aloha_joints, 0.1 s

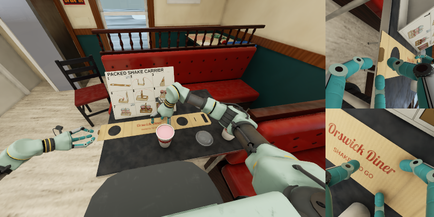R joints 63 28 -66 91 -135 102 -65, 522 -67 25, -1 34 -94, 0 -94 -34, 75, tips 0 -46 146, 40 22 146, -39 22 147. L joints 10 64 -20 98 -83 52 -57, 494 332 27, 51 -68 -54, 53 -24 81, 29, tips 0 23 147, 19 -11 147, -20 -11 147. Torso joints 349. Base. Camera 105 -12 566, 70 -12 -71, -17 -99 0
[0.182, 1.117, -0.358, 1.708, -1.457, 0.902, -0.992, 0.21, 0.000, 0.023, 0.147, 0.019, -0.011, 0.147, -0.020, -0.011, 0.147, 1.095, 0.481, -1.143, 1.595, -2.351, 1.774, -1.133, 0.53, 0.000, -0.046, 0.146, 0.040, 0.022, 0.146, -0.039, 0.022, 0.147, 0.349, 0.000, 0.000, 0.000]

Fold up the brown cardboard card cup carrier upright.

[0.080, 1.008, -0.225, 1.567, -1.238, 1.015, -1.451, 0.21, 0.000, 0.022, 0.146, 0.019, -0.011, 0.147, -0.020, -0.011, 0.146, 1.046, 0.508, -1.086, 1.603, -2.307, 1.721, -1.158, 0.53, 0.000, -0.045, 0.146, 0.040, 0.022, 0.147, -0.040, 0.022, 0.147, 0.349, 0.000, 0.000, 0.000]
